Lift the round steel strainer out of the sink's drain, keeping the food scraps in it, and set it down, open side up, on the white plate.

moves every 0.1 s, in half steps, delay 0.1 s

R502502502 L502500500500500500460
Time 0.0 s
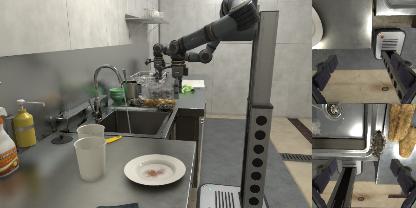C515 R505582694500600500522500597106e583539676 L523575543500600500522500597106e578489491

R500498502500500502500 L492498507504500502460
R496490502500500504500 L473494518512502503460
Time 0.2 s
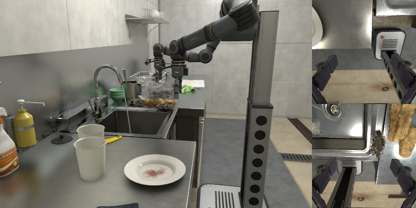C515 R505582694500600500522500597106e583539676 L522575543500600500522500597103e578490491

R492482501502500506500 L448492535520504505460
R488476503502500506500 L423490549528506508460
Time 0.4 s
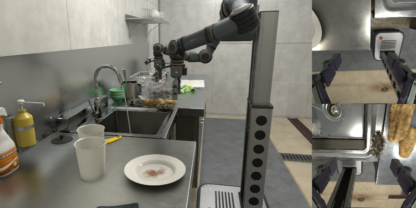C515 R504581694499600500522500597106e583539676 L519574545499600505523495597081e581497493

R484472503501500508500 L404490564530510508460
R482468505501500510500 L391492573527512510463
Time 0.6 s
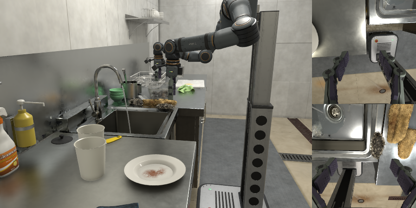C515 R503578694497600501522500597106e582538676 L512573549497599513525488596051e582511499

R480464507501500512500 L385496581522514505500
R478460507501500512500 L384500585514514503500
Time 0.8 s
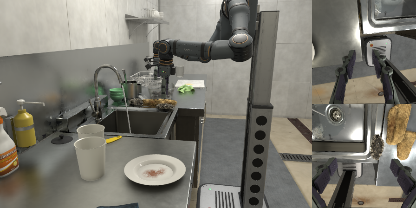C515 R501576694494600502522500597106e582538676 L503573555496598521529481594029e579524510

R478456507501500512500 L388504591506510494500
R476452506501500514500 L394504597499508488500
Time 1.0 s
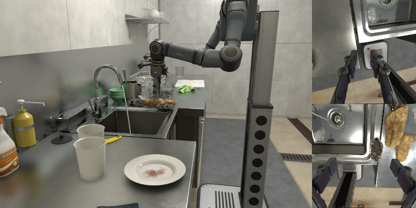C515 R499572695490600502522500597106e581538676 L493573561498597524532478592029e571533525

R478448505501500514500 L405502606495504482500
R478446505503498516500 L417496615493504478500
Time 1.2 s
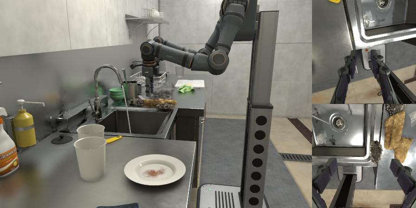C515 R497568695486599503522501597106e580537676 L485573569503597524532477592029e561537540

R478444505503498516500 L432488624492504475500
R480444505503498516500 L446478631490504475500
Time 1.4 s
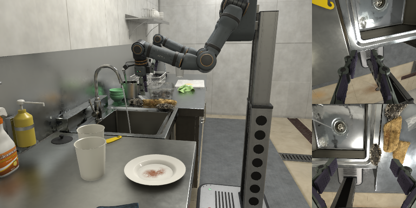C515 R495563695482598503522501598106e580537676 L479573579511597522531476592029e552534553

R480442505503500516500 L461468634488508475500
R482442503501500514500 L475460635483510477500
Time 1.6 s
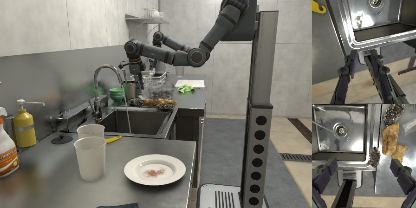C515 R493559696478597504521501598106e579536677 L475571589518596519531476592029e544529565

R482442503501500514500 L490450632479514479500
R484442503501500516500 L500442628475516482500
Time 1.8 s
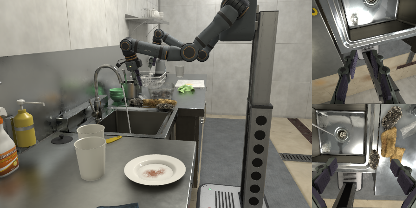C515 R491554696474596505521501598106e578536677 L473568600525596514533478592029e538522574

R486442503503500516500 L512434621471520484500
R486442501503500516500 L523428616467522488500
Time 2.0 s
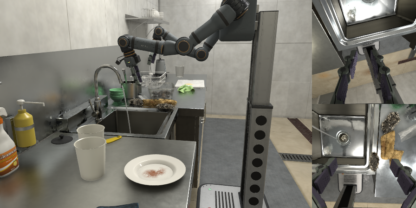C515 R490549696470595505521501598106e577535677 L473563610531595505536483592029e534514583

R488440501503500516500 L532424600462524492500
R488440499503500516500 L539424585460526495500
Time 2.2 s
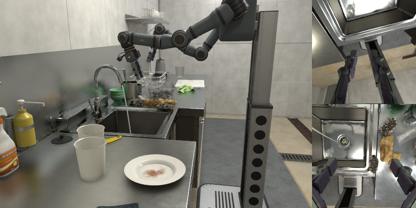C515 R488545697466594506521501598106e576534677 L475557619534594494542491590029e532504591

R490444499503500516500 L545440553462522494500
R492448499503498514500 L551466519467516488500
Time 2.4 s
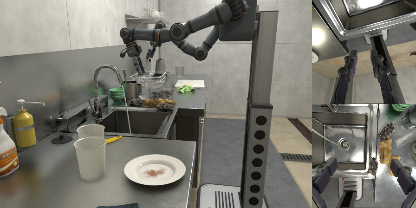C515 R487540697461592507521502598106e575534677 L478551625534592481548501588029e531496598

R492452499503498512500 L555492489473510482500e487396523
R492450497503498512500 L548522477483508485500e483416511
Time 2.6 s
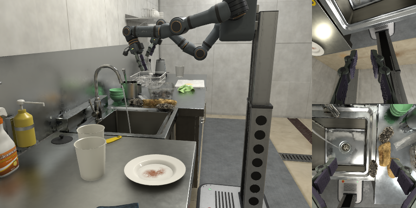C515 R487536697458590507521501598106e575533678 L482550626537588472551506586029e531489600

R492446497503500514500 L533546480492506494500e490450505
R494442498503500516500 L508574499505506508500
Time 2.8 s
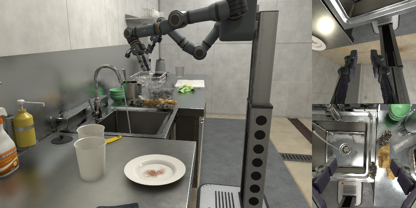C515 R486532697455589508520501598106e574532678 L485552624539586468553507584029e530482601

R496440498503500516500 L483592519517504523500
R498440498503500516500 L462600536526504534500
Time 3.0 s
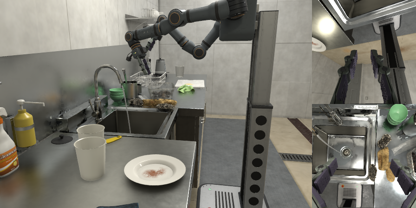C515 R485527697451587509520501598106e573532678 L484559625536588470554507584029e530484601

R498440498503500516500 L451600545530504538500
R500440498503500516500 L447596549532504540500e504538498
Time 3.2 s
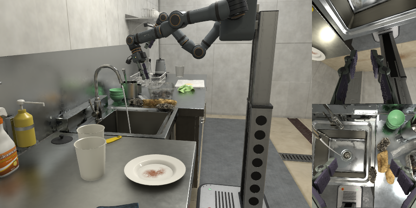C515 R485522697447584510520501598106e572531678 L480567628527593476554506584029e530486601

R500444498501498516500 L445588551532502540500
R502448498501498514500 L445580553531502542500
